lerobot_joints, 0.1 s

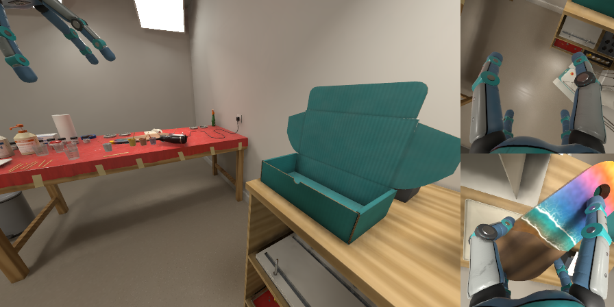R joints 63 114 -75 104 117 -80 6, 303 -547 226, -8 16 -98, 99 -6 -9, 89, tips 0 -53 123, 89 0 114, 0 50 123, -91 0 113. L joints 76 65 -42 106 -88 93 -33, 487 235 348, 30 -23 -93, -5 -97 22, 126, tips 0 73 123, 73 0 123, 0 -73 123, -73 0 123. Torso joints 516. Base. Camera 169 -9 299, 93 -9 -35, -10 -100 0
{"right_j1.pos": 63.4, "right_j2.pos": 113.8, "right_j3.pos": -74.7, "right_j4.pos": 104.4, "right_j5.pos": 117.4, "right_j6.pos": -80.4, "right_j7.pos": 6.5, "right_grip.pos": 70, "right_thumb_x.pos": 0.0, "right_thumb_y.pos": -52.6, "right_thumb_z.pos": 123.2, "right_index_x.pos": 89.4, "right_index_y.pos": 0.0, "right_index_z.pos": 114.0, "right_middle_x.pos": 0.0, "right_middle_y.pos": 49.7, "right_middle_z.pos": 123.3, "right_ring_x.pos": -90.8, "right_ring_y.pos": 0.0, "right_ring_z.pos": 113.2, "left_j1.pos": 76.0, "left_j2.pos": 64.7, "left_j3.pos": -42.5, "left_j4.pos": 105.7, "left_j5.pos": -87.6, "left_j6.pos": 93.0, "left_j7.pos": -33.1, "left_grip.pos": 100, "left_thumb_x.pos": 0.0, "left_thumb_y.pos": 72.8, "left_thumb_z.pos": 123.1, "left_index_x.pos": 73.0, "left_index_y.pos": 0.0, "left_index_z.pos": 123.0, "left_middle_x.pos": 0.0, "left_middle_y.pos": -72.8, "left_middle_z.pos": 123.1, "left_ring_x.pos": -72.8, "left_ring_y.pos": 0.0, "left_ring_z.pos": 123.1, "t1.pos": 515.6, "forward.pos": 0.0, "left.pos": 0.0, "turn_left.pos": 0.0}

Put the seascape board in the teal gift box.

{"right_j1.pos": 66.9, "right_j2.pos": 108.4, "right_j3.pos": -69.6, "right_j4.pos": 105.3, "right_j5.pos": 119.5, "right_j6.pos": -86.0, "right_j7.pos": 24.9, "right_grip.pos": 59, "right_thumb_x.pos": 0.0, "right_thumb_y.pos": -22.8, "right_thumb_z.pos": 118.4, "right_index_x.pos": 84.8, "right_index_y.pos": 0.0, "right_index_z.pos": 117.2, "right_middle_x.pos": 0.0, "right_middle_y.pos": 9.1, "right_middle_z.pos": 112.1, "right_ring_x.pos": -86.3, "right_ring_y.pos": 0.0, "right_ring_z.pos": 116.7, "left_j1.pos": 75.9, "left_j2.pos": 64.8, "left_j3.pos": -42.5, "left_j4.pos": 105.7, "left_j5.pos": -87.5, "left_j6.pos": 92.9, "left_j7.pos": -33.2, "left_grip.pos": 100, "left_thumb_x.pos": 0.0, "left_thumb_y.pos": 72.7, "left_thumb_z.pos": 123.1, "left_index_x.pos": 72.8, "left_index_y.pos": 0.0, "left_index_z.pos": 123.1, "left_middle_x.pos": 0.0, "left_middle_y.pos": -72.8, "left_middle_z.pos": 123.1, "left_ring_x.pos": -72.8, "left_ring_y.pos": 0.0, "left_ring_z.pos": 123.1, "t1.pos": 515.6, "forward.pos": 0.0, "left.pos": 0.0, "turn_left.pos": 0.0}
